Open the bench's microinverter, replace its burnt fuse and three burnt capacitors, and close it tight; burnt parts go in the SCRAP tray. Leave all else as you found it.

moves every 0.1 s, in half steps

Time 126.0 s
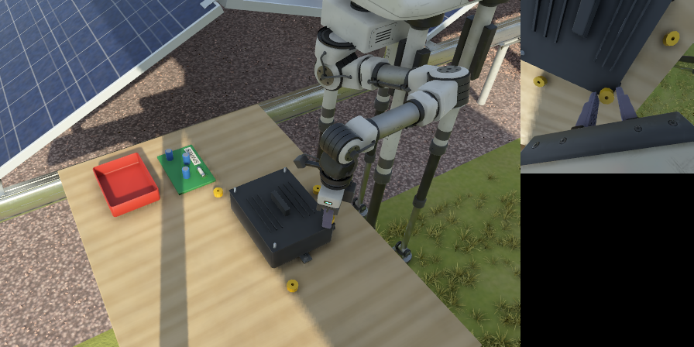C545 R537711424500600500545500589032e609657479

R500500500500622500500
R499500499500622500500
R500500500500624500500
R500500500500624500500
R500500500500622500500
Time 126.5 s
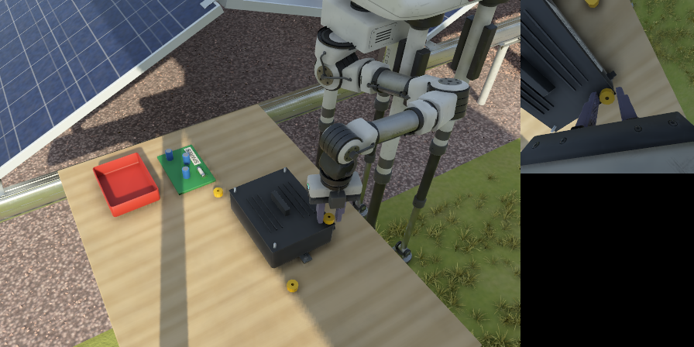C545 R537711424500600500600500498032e609664477

R500500500500622500500
R500500500500622500500
R500500500500624500500e500500500
R500500500500624500500
R500500500500622500500
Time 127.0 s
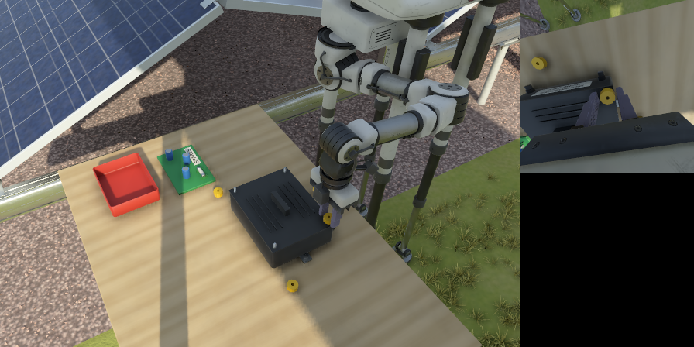C545 R537711424500600500552500414032e610667476

R500500500500622500500e500500500
R500500500500622500500e497482503
R500500500500622500500
R500500500500624500500
R500500500500624500500e500498500
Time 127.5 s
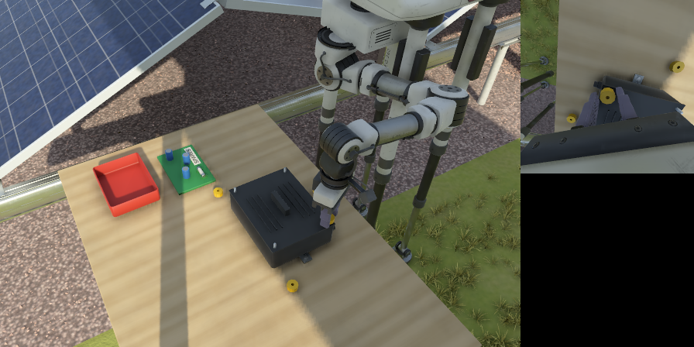C545 R537711424500600500436500423032e610669476

R500500500500622500500e500488503
R500500500500622500500
R500502500500622500500
R500500500501614499483e499490501
R500500500501574499500
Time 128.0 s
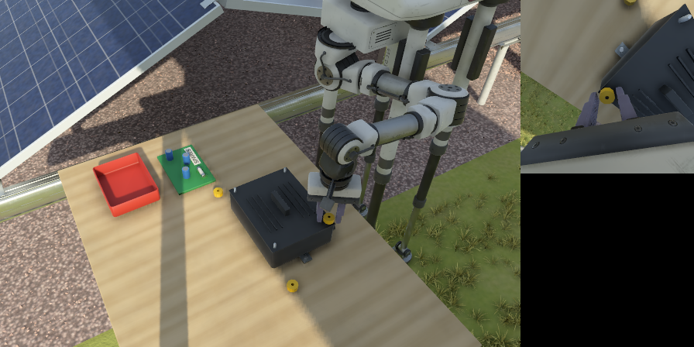C545 R537711424500600500401500510032e610668476

R500498500500528500500
hold
hold
hold
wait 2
R500500500500450500490e500482506
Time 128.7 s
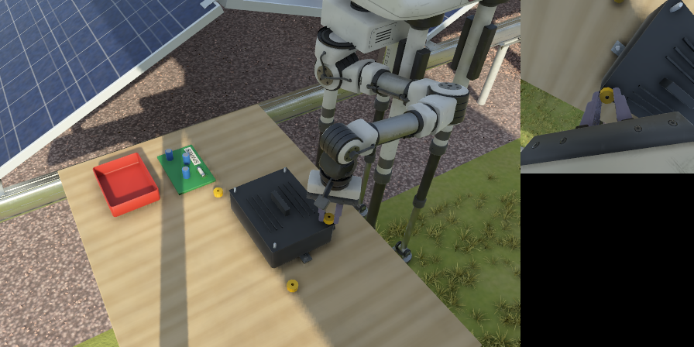C545 R537711424500600500403500522023e609667476

R500500500500400500500
R500500500500380500500
R500500500500378500500
R501500501500378500500
R501500501500378500500
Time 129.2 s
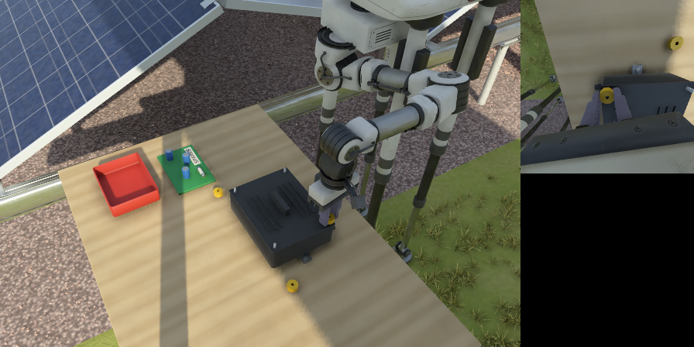C545 R537711423500600500430500429023e609660479

R501500501500376500500
R501500501500376500500
R501500501501378499500e499492501
R501500501501378499500
R501500501500378500500e501506499
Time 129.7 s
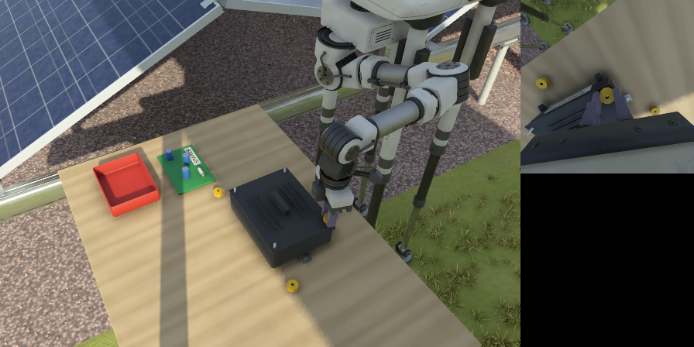C545 R537711423500600500533500406023e608654480

R501500501500376500500e501506499
R501500501501376499500e500500500
R500500503500378500500e500500500
R500500503500378500500e501500501
R500500503500378500500e500502500
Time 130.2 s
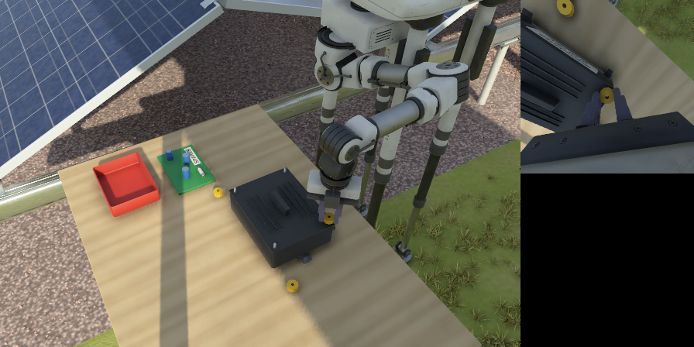C545 R537711423500600500599500489023e608655480

R500500503500376500500e500500500
R500500503500376500500e501500501
R500500503500378500500e501506499
R500500503500378500500
R500500503500378500500e503502500
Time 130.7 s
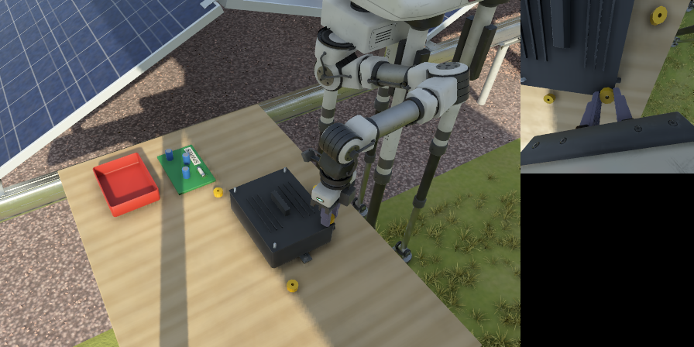C545 R537711423500600500553500585023e608654480

R500500503500386500510e504508498
R500500503500428500509
R499500501500472500500
hold
hold
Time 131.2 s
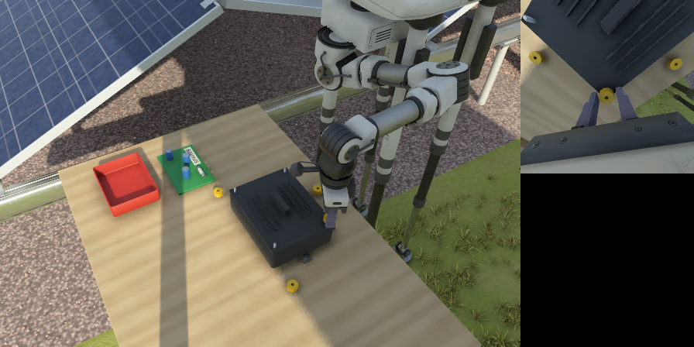C545 R537711424500600500501500600032e608655480

hold
hold
hold
R500500500500550500500
R500500500500600500500
R500502500500620500500
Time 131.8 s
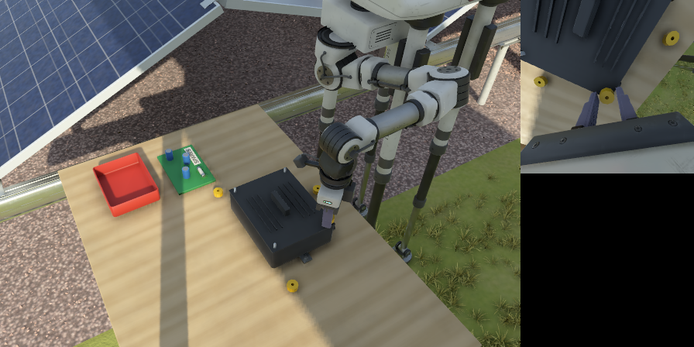C545 R537711424500600500545500589032e609657479

R500502500500622500500
R500500500500622500500
R500500500500622500500
R500500500500624500500
R500500500500624500500
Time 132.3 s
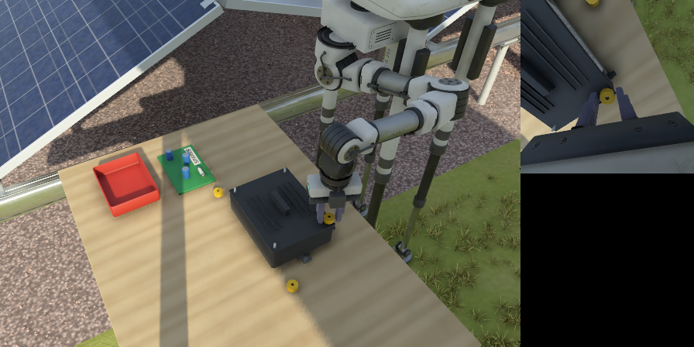C545 R537711424500600500600500509032e609664477

R500500500500622500500
R500500500500622500500e500510497
R500500500500622500500e501498501
R500500500500622500500
R500500500500624500500
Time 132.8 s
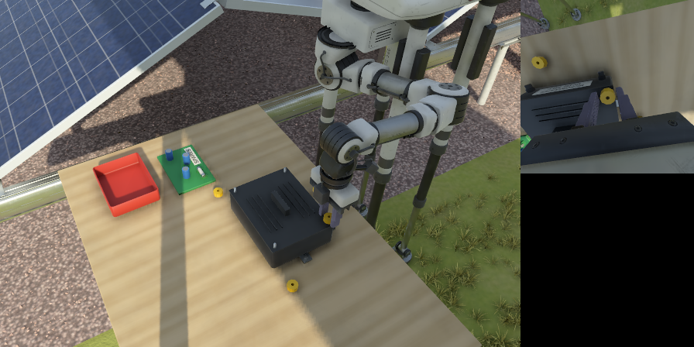C545 R537711424500600500542500409032e610667476

R500500500500624500500e499494501
R500500500500622500500
R501500501500622500500e499502499
R500500500500622500500
R500500500499624499500e499488501
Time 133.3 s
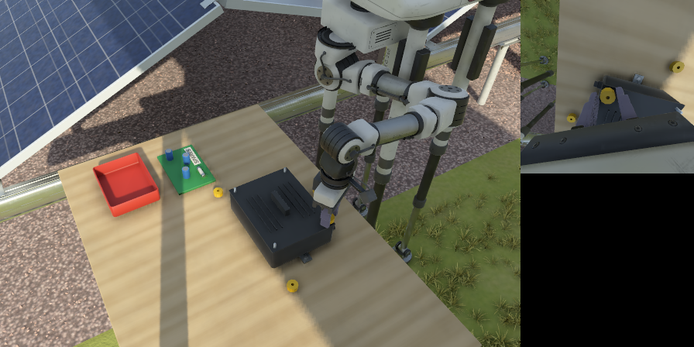C545 R537711424500600500437500423032e610669476

R500500500500624500500
R500500500500622500500
R500502500500622500500e499502499
R500500500499614499483e499482504
R500498500500574500500
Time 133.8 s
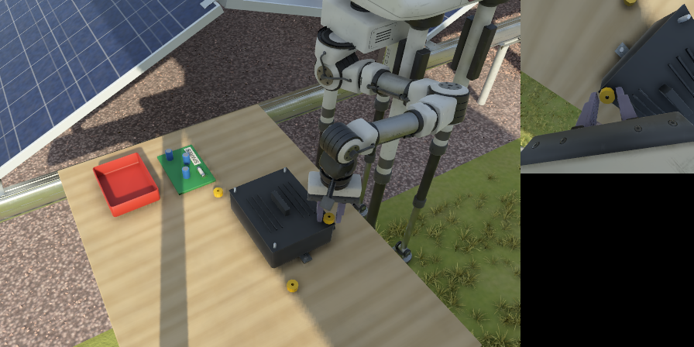C545 R537711424500600500402500517032e610667477

hold
R500500500500504500500
hold
hold
R500500500500450500500
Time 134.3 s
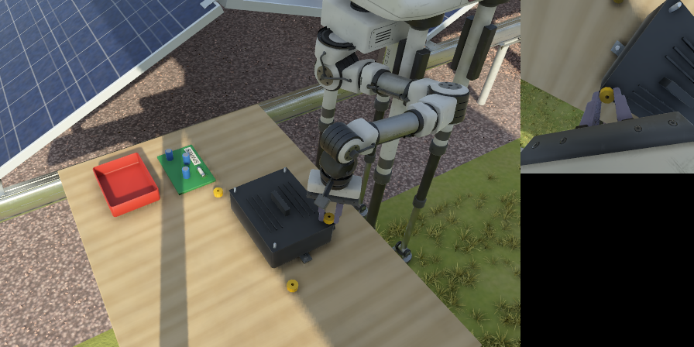C545 R537711424500600500402500519024e610667477

R500500500500400500500
R500500500500380500500
R500500500500378500500
R500500500500378500500
R503500500500378500500e496464510
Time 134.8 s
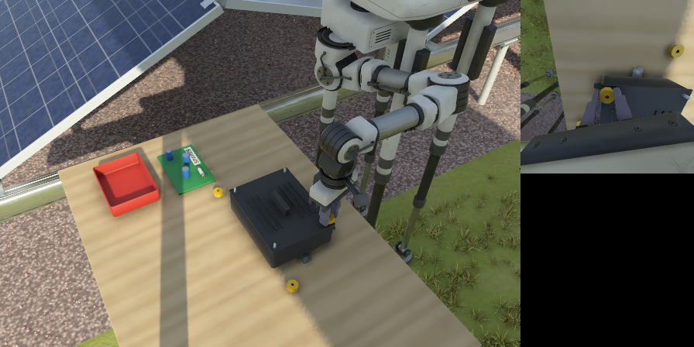C545 R536711423500600500437500422024e609661478

R503502500500376500500
R501502501500376500500
R501502501500378500500e499490504
R501502501500378500500e501500501
R503502503500378500500e503504500
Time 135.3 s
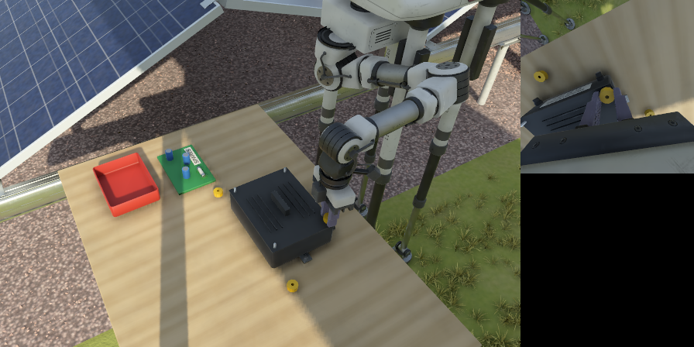C545 R536710423500600500543500410024e608655480

R503502503500378500500e503504500
R503502503500378500500
R503500503500376500500e503504500
R502500504500376500500
R502500504500378500500e501500501
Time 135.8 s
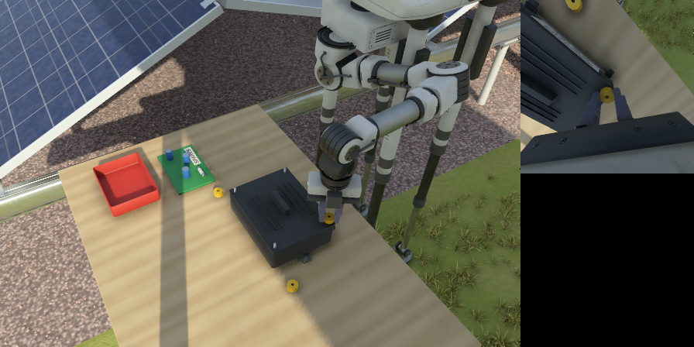C545 R537710423500600500600500500024e608655480

R502500504500378500500e503506500
R500500503500378500500
R500500503500378500500e501506499
R500498503500378500500
R499496504500378500500e500500500
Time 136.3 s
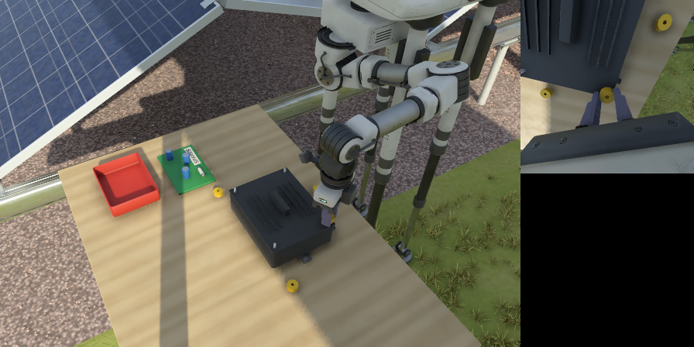C545 R537710423500600500544500590024e608654480

R499494501500386500500e501506499
R499498501501428501500
R499498501501472501500
hold
hold
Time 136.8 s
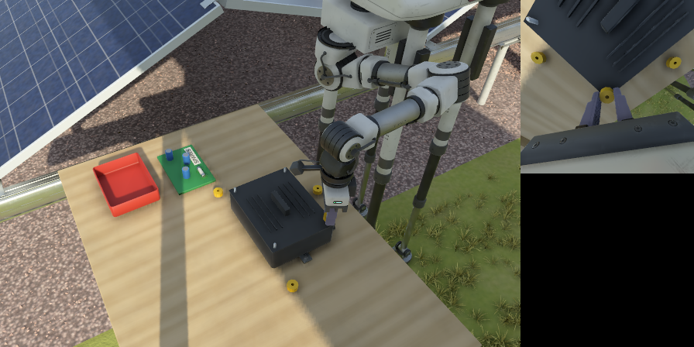C545 R537710423500600500502500600024e608655480

R499486501500504500500
R500472500500512500500
R505470491500540500500
R512478478500572500500
R519488465500596500500
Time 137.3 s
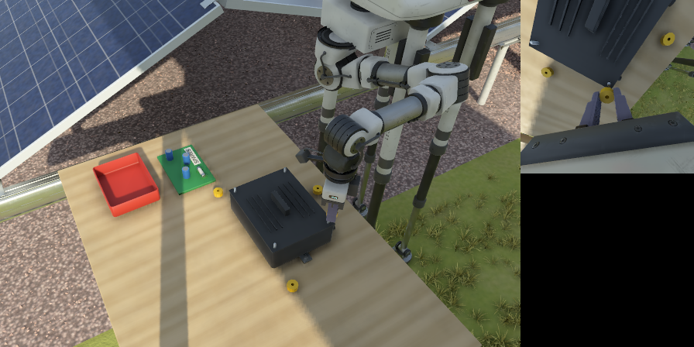C545 R538704421500600500538500592024e608655480

R523496458500606500500
R524500457500610500500
R524506457499612499500
R520516464499612499500
R516524471500612500500
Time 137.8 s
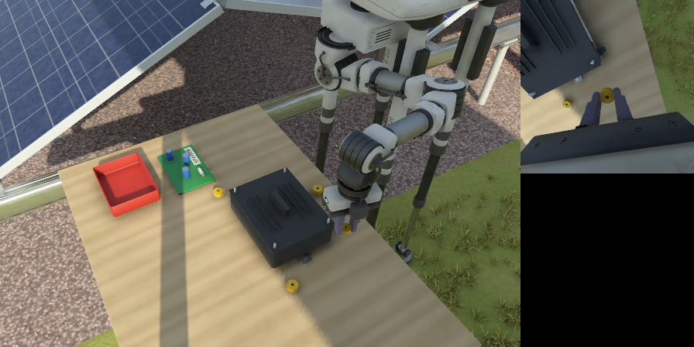C545 R544706410500600500599500517024e606663475

R512532478500612500500
R508538486499614501500
R505544491499614501500
R504550496500612500500
R501554499499610499500
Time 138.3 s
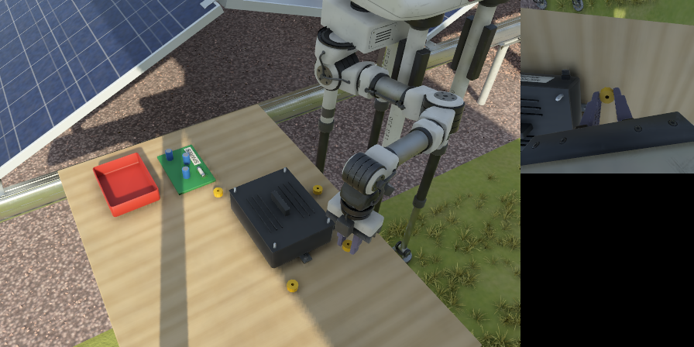C545 R546717407500600500565500424024e607672473

R500554500499604499500
R500544500500586500500
R500534500500564500500
R499530501500536500500
R499524501500514500510
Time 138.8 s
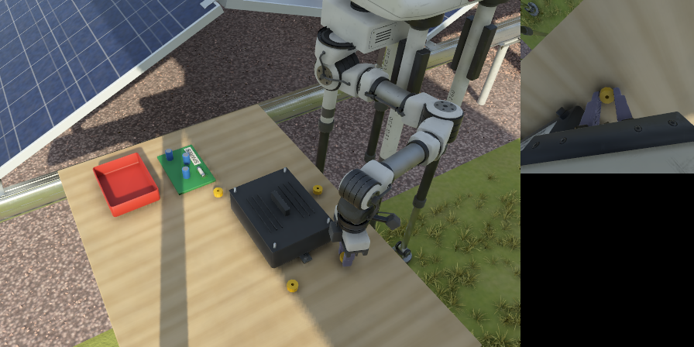C545 R546728407500600500512500401024e608678473

R500514500500502500509
hold
hold
hold
hold
hold
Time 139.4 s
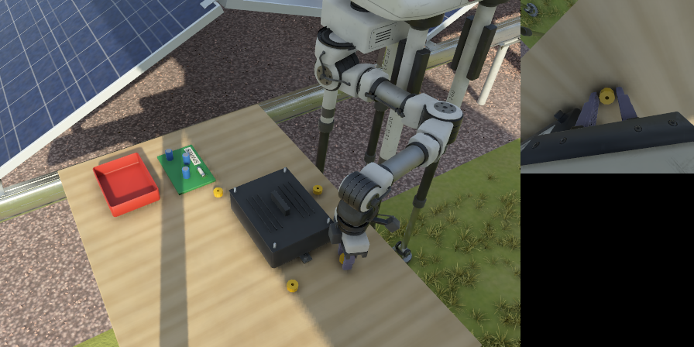C545 R546729407500600500512500401033e608679473

hold
R500478500500504500500
R499450501500512500500
R494416503500530500500
R488394510500552500500e486434500
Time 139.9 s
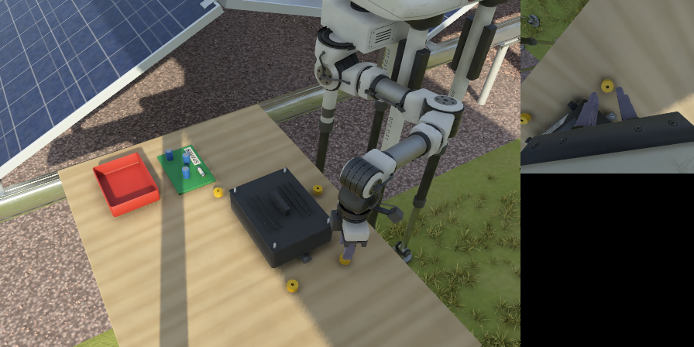C545 R545716408500600500496500400033e607675473

R470390524500566500500e480426501
R450402538500572500500e476426502
R428436556501572499500e473438502
R412466568501566499500
R402490575500562500500
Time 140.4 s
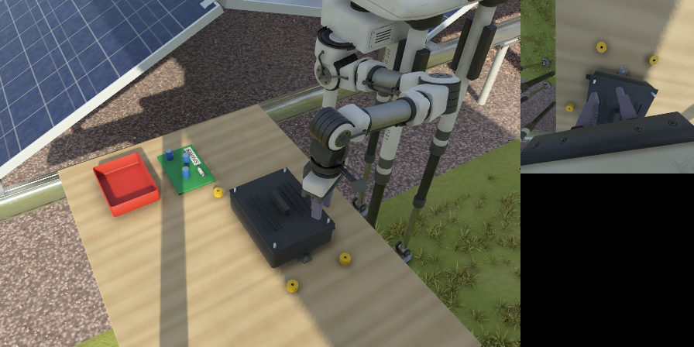C545 R528698421500600500438500421033e601658473

R403498577501558501500
R413502569501550501500
R428504556500542500500
R453508535500530500500
R477508519501518501500
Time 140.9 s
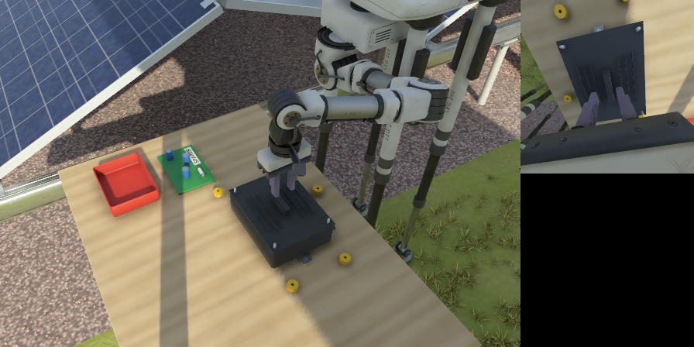C545 R510699436500600499413500451033e593659469

R490506507501508501500
hold
hold
hold
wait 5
R500518500
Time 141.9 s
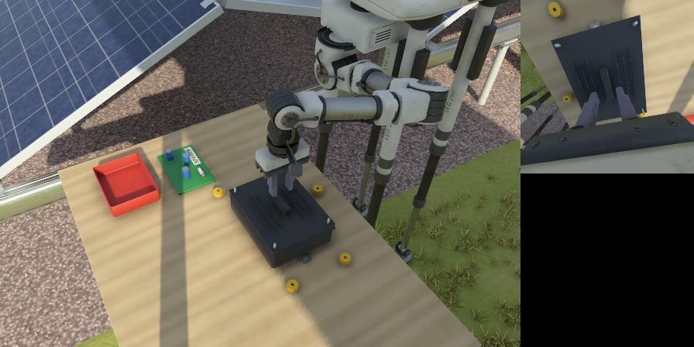C545 R509699436500600500412500453033e592660468

R500536500
R501546499
R501544499500498500500
R500536500
R500528500
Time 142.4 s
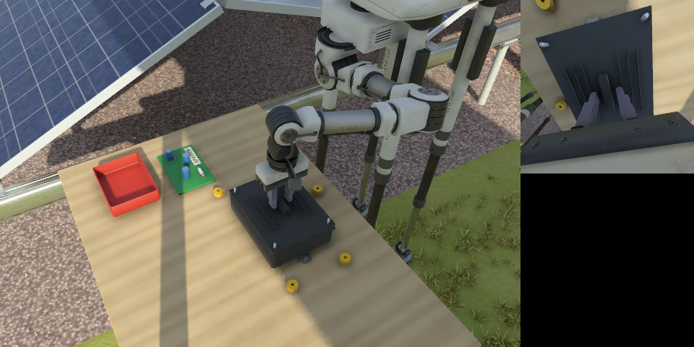C545 R509710436500600500412500452033e594664467

R500516500
hold
hold
R500500500500500500474
hold
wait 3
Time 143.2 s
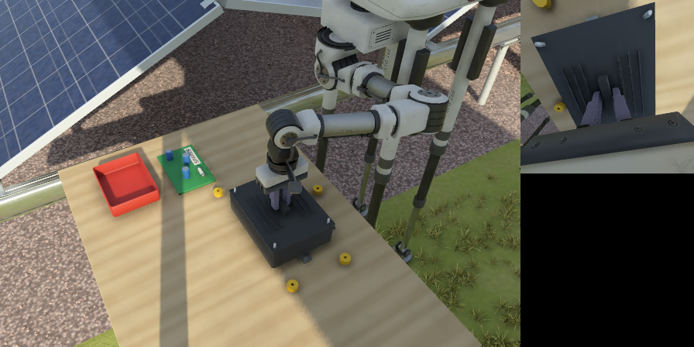C545 R509712436500600500412500452014e594665467

hold
hold
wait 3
R500478500
R499458499
R490448496
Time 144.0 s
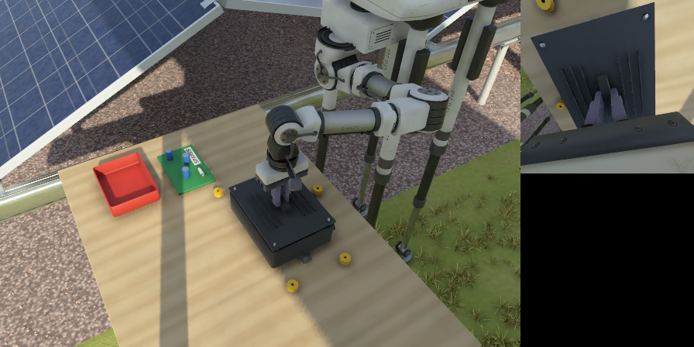C545 R509708436500600500412500452013e594664467

R474450489
R442462471
R409476456
R392490448
R388496447
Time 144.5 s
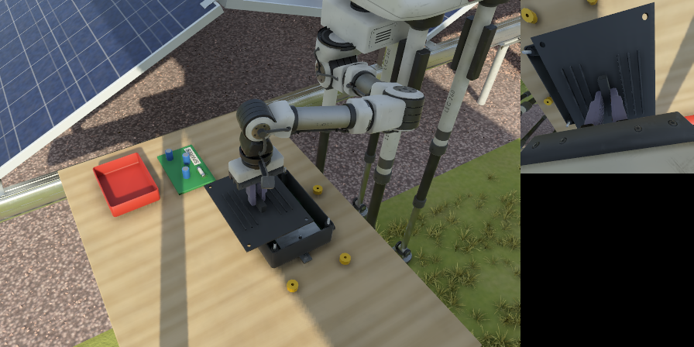C545 R495700429500600501412500452013e574659462

R387498446
R387504446
R398524451
R415548459
R447576472
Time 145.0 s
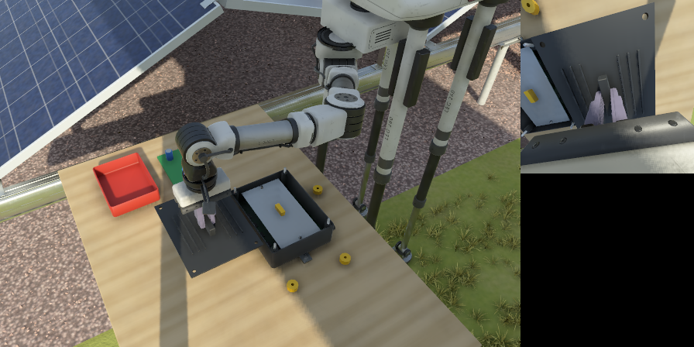C545 R465705415500600501412501452013e542663459

R474596487
R494590495
R499570499
R500546500
R501530501500500500519
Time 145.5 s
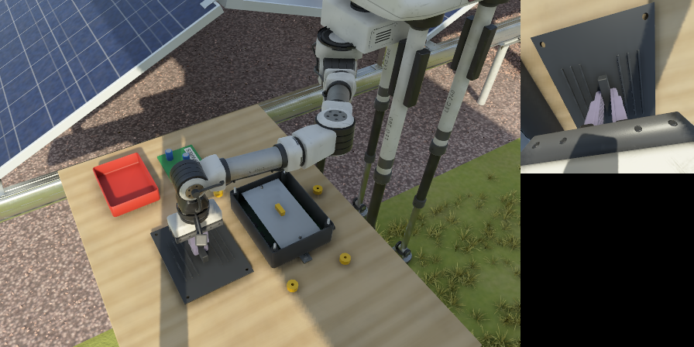C545 R461726413500600500412500452013e540673458

R503514500
hold
hold
hold
hold
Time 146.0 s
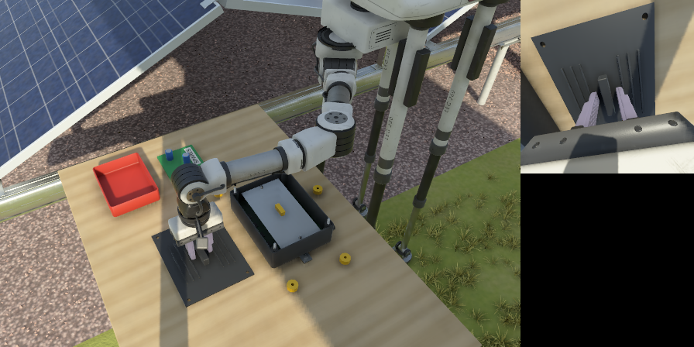C545 R461728413500600500412500452032e541674457

hold
hold
R500482500
R501458501
R507426504
R517406508500500500496
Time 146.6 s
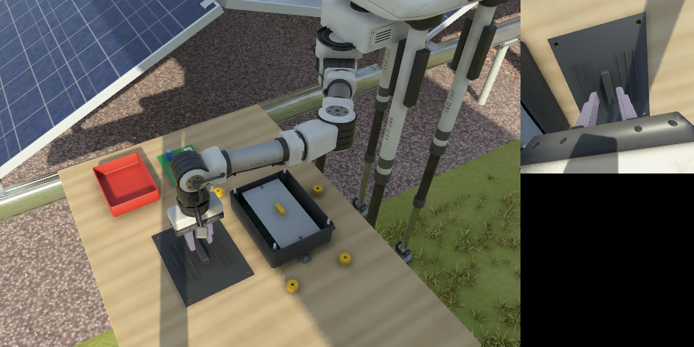C545 R462717414500600500412500452032e541670458

R539406520
R562424531
R583454540
R596478547
R603494551
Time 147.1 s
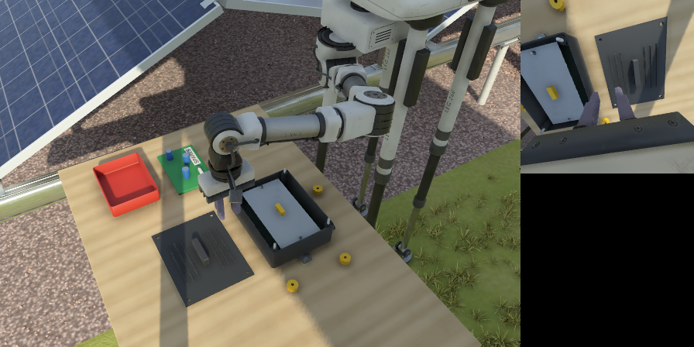C545 R482702423500600499412499452028e561661459

R605500552
R603502551
R599504546
R583508540
R562512531
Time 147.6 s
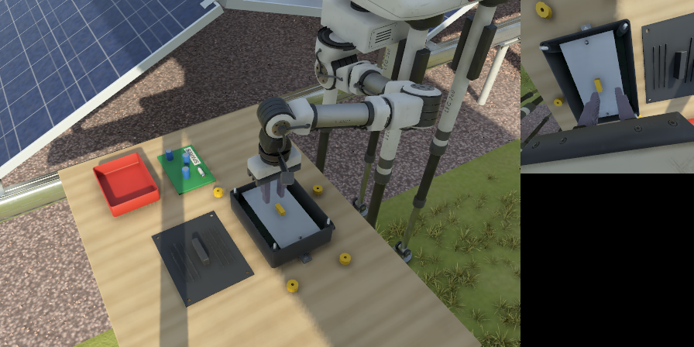C545 R506703435499600499412499452028e589661466

R535516519
R514518508
hold
hold
hold
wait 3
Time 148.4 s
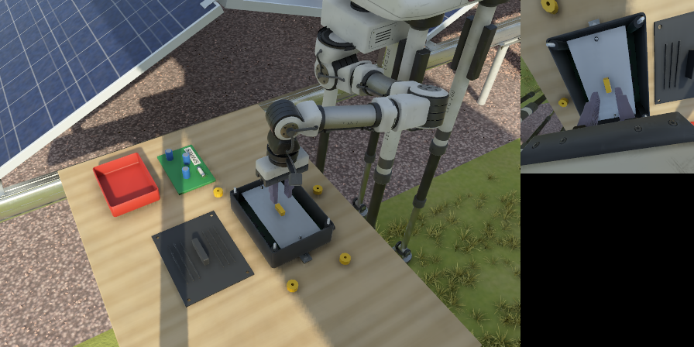C545 R509706436500600500412500452028e593662468

hold
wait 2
R500518500
R499534501
R497540500
R500538500
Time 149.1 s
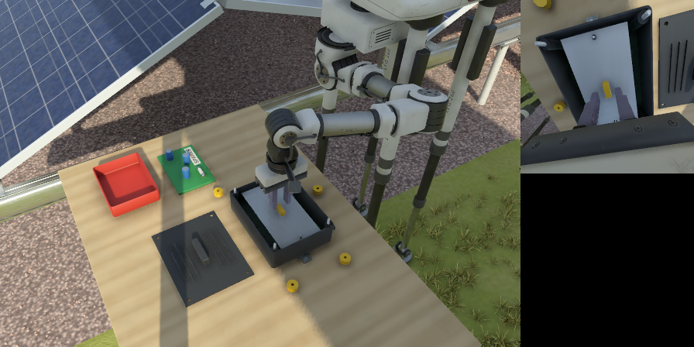C545 R509712436500600500412500452028e594665467

R500534500
R500526500
R499514501
hold
hold
R501500499500500500472
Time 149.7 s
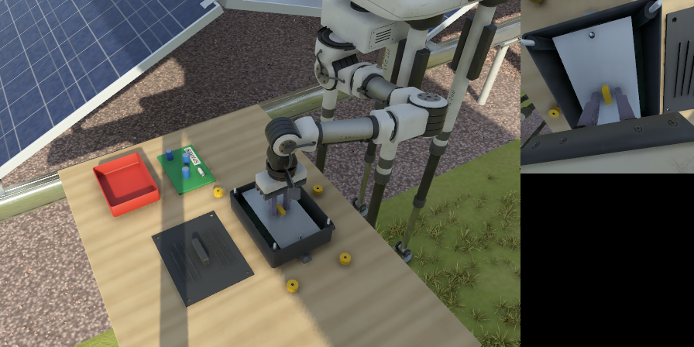C545 R509717436500600500412500452028e594668467

hold
R500500500
hold
hold
hold
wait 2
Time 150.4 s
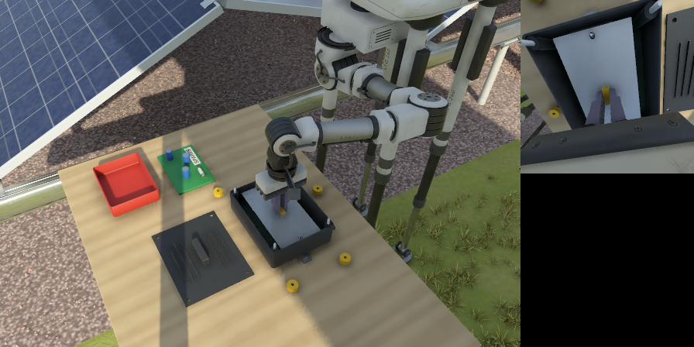C545 R509717436500600500412500452011e594668467

R500476500
R500452500
R497436506
R492432517
R477444547
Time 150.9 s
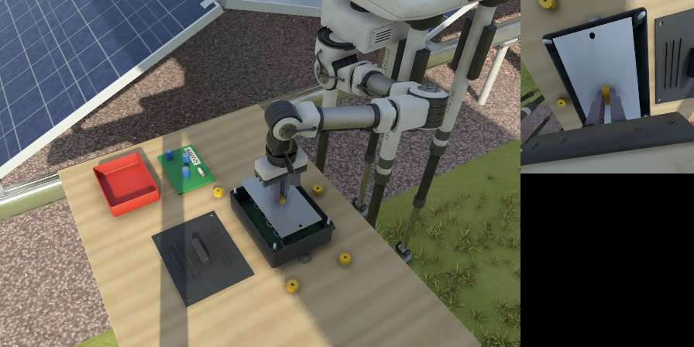C545 R508705438500600500412500452011e593662468

R462462582
R452482603
R448494611
R447500615
R446500616
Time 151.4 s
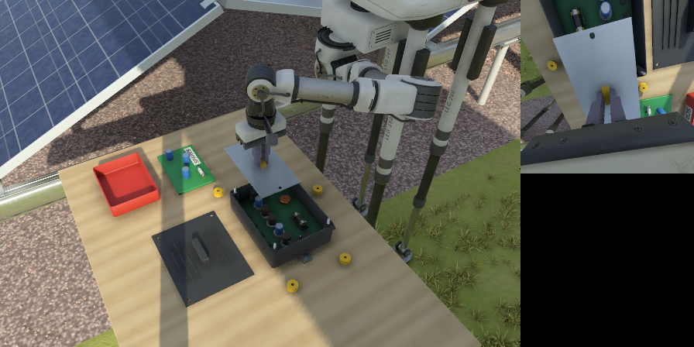C545 R496700464500600499412500452011e586655467

R447502615e443468493
R448508613e435474491
R454528602e429512477
R462554585e434532474
R475584553e454538479
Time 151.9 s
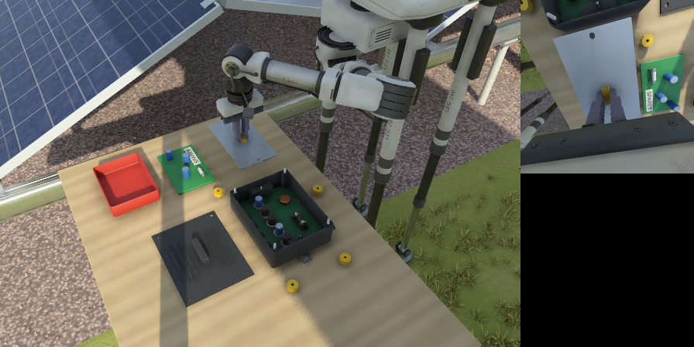C545 R484706491500600500412500452011e570654463

R488600524
R497592509
R500570503
R500546500
R500530500500500500517
